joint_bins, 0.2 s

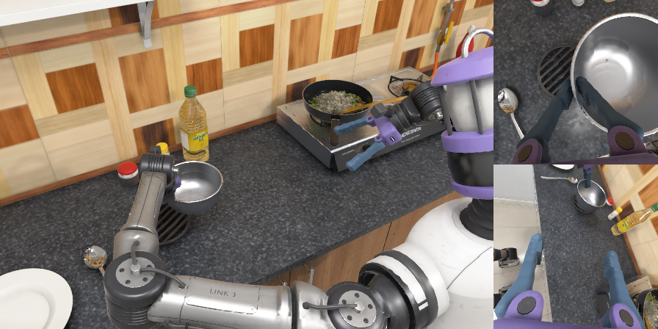R joints 143 42 -121 130 -80 26 -162, 409 -34 1163, 41 67 -62, 91 -38 18, 100. L joints 102 58 -104 88 -90 56 -148, 632 359 1004, 50 -16 -85, -3 -99 17, 3. Torso joints 229. Camera -189 572 1770, 68 -38 -63, -49 -87 0

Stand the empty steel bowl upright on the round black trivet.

128 129 128 128 129 129 127 254 121 128 129 106 129 125 124 0 128
